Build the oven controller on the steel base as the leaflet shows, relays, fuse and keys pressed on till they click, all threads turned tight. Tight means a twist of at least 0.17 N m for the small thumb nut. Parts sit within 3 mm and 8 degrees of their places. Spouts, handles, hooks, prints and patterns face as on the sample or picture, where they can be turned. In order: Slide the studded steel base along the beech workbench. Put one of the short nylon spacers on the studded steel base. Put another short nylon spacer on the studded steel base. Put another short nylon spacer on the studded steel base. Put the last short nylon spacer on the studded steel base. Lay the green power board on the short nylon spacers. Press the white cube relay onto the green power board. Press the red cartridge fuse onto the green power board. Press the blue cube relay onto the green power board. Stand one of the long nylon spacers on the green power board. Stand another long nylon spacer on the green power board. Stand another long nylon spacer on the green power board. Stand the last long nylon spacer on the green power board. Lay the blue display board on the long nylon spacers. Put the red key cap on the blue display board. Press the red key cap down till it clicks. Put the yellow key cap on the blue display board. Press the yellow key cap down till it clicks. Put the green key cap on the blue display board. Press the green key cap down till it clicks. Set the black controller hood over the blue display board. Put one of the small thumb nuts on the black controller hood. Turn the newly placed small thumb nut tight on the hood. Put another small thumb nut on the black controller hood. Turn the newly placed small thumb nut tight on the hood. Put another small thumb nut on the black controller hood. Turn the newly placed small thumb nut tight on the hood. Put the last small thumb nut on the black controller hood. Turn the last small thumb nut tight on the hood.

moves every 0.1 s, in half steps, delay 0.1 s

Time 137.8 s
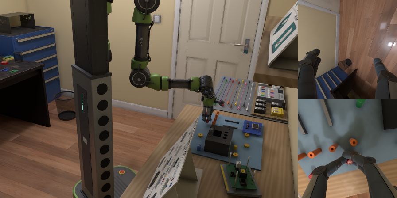C524 R590678594505600493446497416000t500492643i512497641m488514648e492616585 L394684778518574565475567430126t500575645i512426647m488426647e428616679

R498404483498486501500
R499412472498474501500
R501430462498462501500
R504450454499454498500
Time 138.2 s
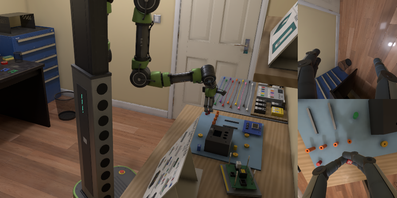C524 R590662590506600493457496410000t500492643i512497641m488514648e494616586 L394684778518574565475567430126t500575645i512426647m488426647e428616679

R514466443499448496500t500521489m500468482
R527478431495442491500
R541486419491438487500
R551494413487434482500
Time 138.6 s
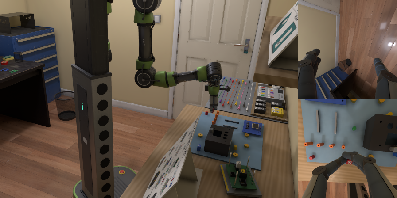C524 R594657579513599493489495401000t500492643i512497641m488514648e502616584 L394684778518574565475567430126t500575645i512426647m488426647e428616679

R557498405482434479500
R562500398476432476500
R564500391468428475500t500520489m500467481
R564500385461424473500
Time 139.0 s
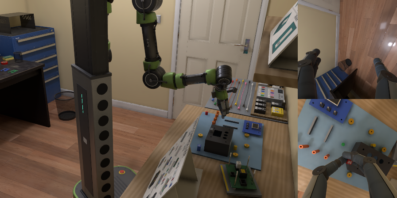C524 R605657562530595489527481406000t500492643i512497641m488513648e513615580 L394684778518574565475567430126t500575645i512426647m488426647e428616679

R557500380450416477500
R548500378444408482500
R528500380442400495500
R506500386443394508500
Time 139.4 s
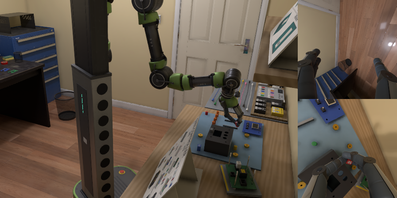C524 R614658540548586483566452442000t500492643i512497641m488513648e521613575 L394684778518574565475567430126t500575645i512426647m488426647e428616679

R483502395448392522500
R464502407457394533500
R447502421468400542500
R438502429477408544500t500520490m500466480
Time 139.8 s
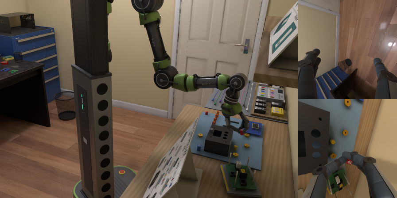C524 R610658524543590489590457506000t500492643i512497641m488513648e526611571 L394684778518574565475567431126t500575645i512426647m488426647e428616679

R437502438486414542500
R440500441493420538500
R447498446499422533500
R451498447504426529500
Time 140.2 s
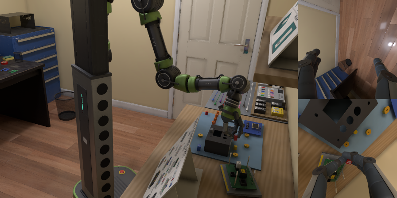C524 R599659514524597501583479552000t500491643i512496641m488513647e528610567 L394684778518574565475567431126t500575645i512426647m488426647e428616679

R458498446507426523500
R464498441507426517500
R473498433506422510500
R484496424505418506500
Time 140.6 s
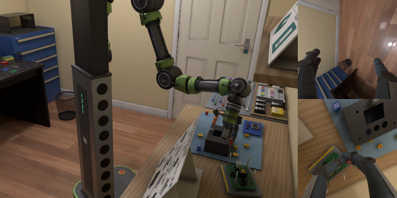C524 R593659504509599513554484583000t500491643i512496641m488513647e529609563 L394684778518574565475567431126t500575645i512426647m488426647e428616679

R493496419504416502500
R497498415502414499500
R500502418500418497500t500520490m500466479
R501508422500422497500
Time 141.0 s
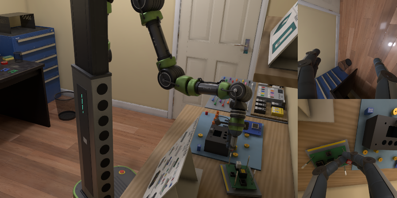C524 R592659490500598518507482598000t500491644i512496641m488513647e530606556 L394684778518574565475567431126t500575645i512426647m488426647e428616679

R502518432500430497500
R500530442502440499500
R499550456502452499500
R498562464502464499500
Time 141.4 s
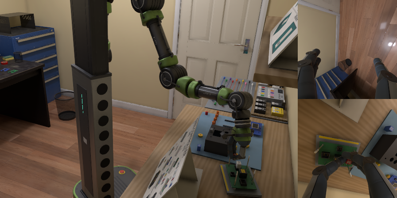C524 R592663479494598518470481593000t500491644i512496641m488512647e532602549 L394684778518574565475567431126t500575645i512426647m488426647e428616679

R498564480499478498500
R499550490499490498500
R499530498
hold
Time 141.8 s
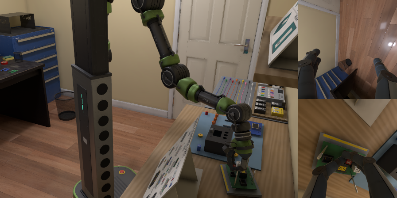C524 R592673476492598518461481590000t500491644i512496641m488512647e533601546 L394684778518574565475567431126t500575645i512426647m488426647e428616679

hold
hold
hold
hold
Rt500520491m500466478
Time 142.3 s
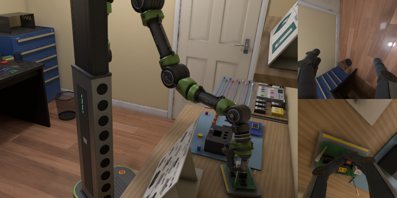C524 R592673476493598517461481590000t500491644i512496641m488512647e533601546 L394684778518574565475567431126t500575645i512426647m488426647e428616679

R497498503
hold
hold
Rt500522489m500468480
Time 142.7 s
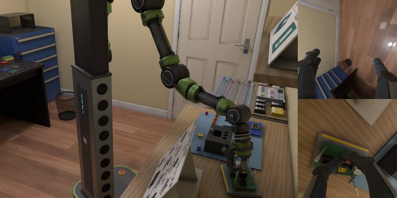C524 R592673476493598517461481590000t500490645i512495641m488511646e533601546 L394684778518574565475567431126t500575645i512426647m488426647e428616679

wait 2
R497502503490498501500
R497506503481494503500
R497510505480494502500
R497512503486496502500
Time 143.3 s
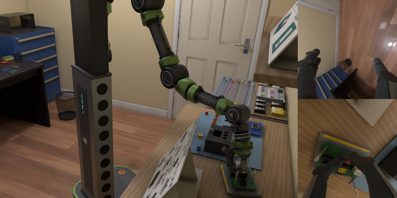C524 R592674476491599511459486590000t500490645i512495641m488511646e532603549 L394684778518574565475567431126t500575645i512426647m488426647e428616679

R498512501
R497514500
hold
R497506500
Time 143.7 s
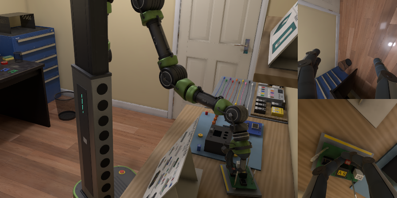C524 R592676476491599506458490590000t500489645i512494641m488511646e532603550 L394684778518574565475567430126t500575645i512426647m488426647e428616679

hold
hold
R498508501
R498510501
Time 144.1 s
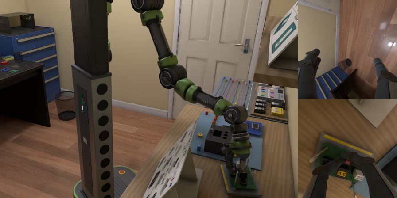C524 R592676476491599506458490590000t500489645i512494640m488511645e532603550 L394684778518574565475567430126t500575645i512426647m488426647e428616679

R498514501
R498518501
hold
hold
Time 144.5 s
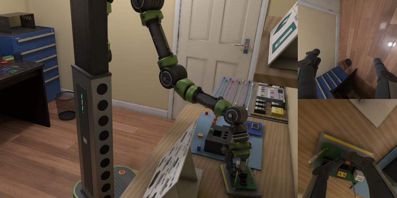C524 R592677476491599506458491590000t500489645i512494640m488511645e532603550 L394684778518574565475567430126t500575645i512426647m488426647e428616679

hold
hold
R497518503
R497520503
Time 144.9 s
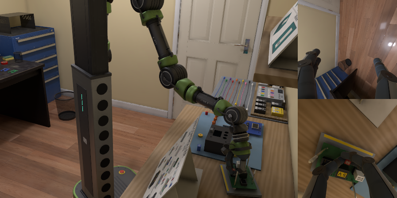C524 R592677476491599506458491590000t500489645i512494640m488511645e532603550 L394684778518574565475567430126t500575645i512426647m488426647e428616679

R497524503
R498526501
Rt500523488m500470483
Rt500528482m500475490
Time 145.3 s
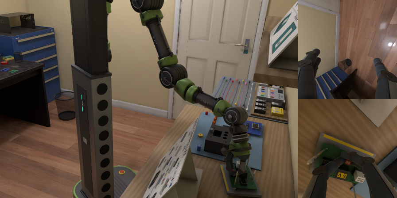C524 R592678476491599506458491590000t500490645i512494640m488511644e532603550 L394684779518574565475567430126t500575645i512426647m488426647e428616679

hold
hold
R497522503
R497520503
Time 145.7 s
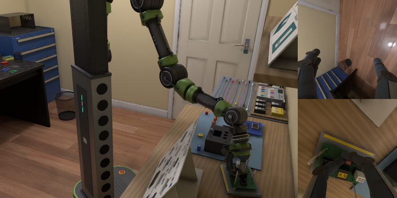C524 R592678476492599507458490590000t500491644i512494640m488512645e532603549 L394684778518574565475567430126t500575645i512426647m488426647e428616679

R497516503
R498510501t500520489i500494497m500480493
R498506501t500507497i500498499m500493498
R497502500t500499500i500501500m500500501
R497500500t500498500i500502500m500501500
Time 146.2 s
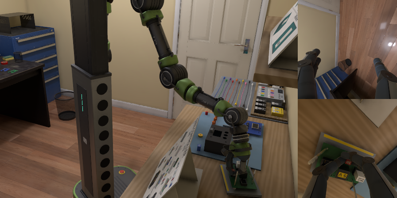C524 R592678476491599507458490590000t500490644i512494641m488513645e532603550 L394684778518574565475567430126t500575645i512426647m488426647e428616679

Rt500497500i500504500m500502500
Rt500497500i500505501m500504500
Rt500495500i500517504m500508500
Rt500495501i500518505m500508501
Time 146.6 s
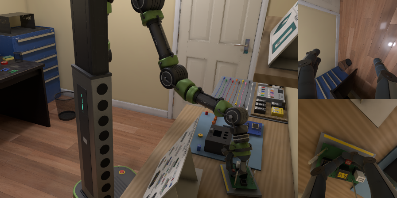C524 R592678476491599507458490590004t500486645i512498641m488516645e532603550 L394684778518574565475567431126t500575645i512426647m488426647e428616679

R498498501t500496501i500516504m500503501
Rt500497501i500510503m500498501
R498496501
R498484501i500503501
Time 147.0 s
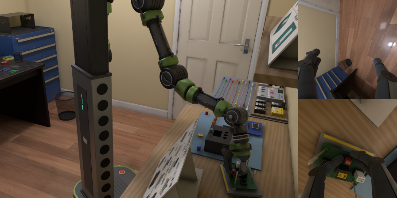C524 R592678476491599507458490590020t500481645i512516646m488520646e532603550 L394684778518574565475567431126t500575645i512426647m488426647e428616679

R498466501500502500500
R495442504500510500500
R494426508500520500500t500496500i500504500m500503500
R491426514500534500500
